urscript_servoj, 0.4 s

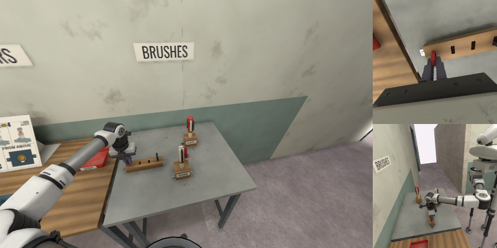R joints -70 90 91 98 91 89 -28, 734 185 71, 1 0 -100, -2 -100 0, 8. Torso joints 622. Base. Camera 255 -20 629, 79 -19 -59, -23 -97 0
servoj([-1.2140, 1.5688, 1.5885, 1.7110, 1.5842, 1.5459, -0.4818])
rq_move(236)
set_torso([0.622])
set_base([0.000, 0.000, 0.0000])

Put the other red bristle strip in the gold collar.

servoj([-1.2145, 1.5850, 1.5721, 1.7123, 1.5672, 1.5604, -0.4831])
rq_move(239)
